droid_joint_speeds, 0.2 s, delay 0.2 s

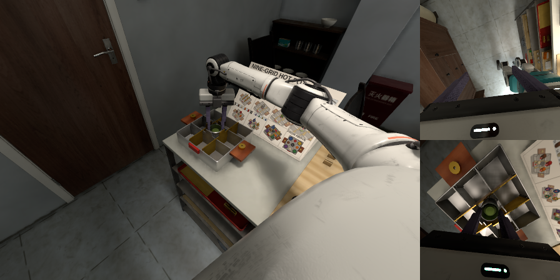R joints 71 39 -63 53 -110 93 44, 589 -386 98, 0 0 -100, -55 -84 0, 48. L joints -1 130 40 100 -40 111 -145, 301 321 497, 0 0 -100, 0 -100 0, 128. Torso joints 400. Base. Head -34 45. Camera 137 -46 572, 59 -40 -70, -57 -82 0

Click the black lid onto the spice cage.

[0.06, 0.23, 0.05, 0.40, 0.08, 0.22, 0.15, 0.67, 0.00, 0.00, 0.00, 0.00, 0.00, 0.00, 0.00, 0.00, 0.000, 0.000, 0.000, 0.00, 0.00, 0.00]
